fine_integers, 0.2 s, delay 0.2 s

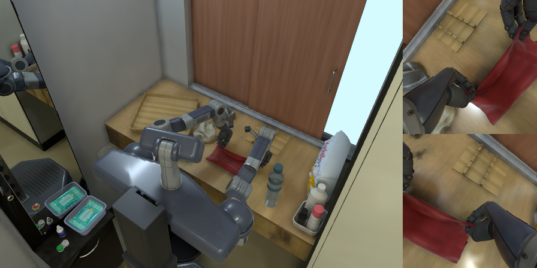R 614 -6 841, -47 14 -87, 88 0 -47, 0, tips 15 45 122, 22 53 126, 4 51 125, -13 47 122, -28 49 109. L 617 193 842, -48 3 -88, -83 31 46, 0, tips 15 -42 123, 21 -55 126, 4 -53 124, -13 -48 122, -28 -50 109. Base. Camera -453 -498 2235, 55 43 -72, 60 -80 -1
61423,-647,84111,-19263,-18566,3467,0,1538,4456,12210,2172,5328,12568,420,5084,12470,-1289,4736,12156,-2792,4928,10907,61709,19314,84214,15954,-22029,-4371,0,1487,-4204,12312,2110,-5456,12605,378,-5261,12425,-1290,-4818,12190,-2769,-5015,10926,0,0,0

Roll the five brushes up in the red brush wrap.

61621,-609,83614,-19280,-18578,3430,0,1720,5790,11624,1995,4098,12044,453,4666,12251,-1289,4730,12157,-2774,4999,10906,61900,19360,83714,15983,-22055,-4350,0,1589,-4805,12085,2049,-4795,12379,383,-5235,12413,-1290,-4812,12191,-2759,-5058,10926,3,1,2
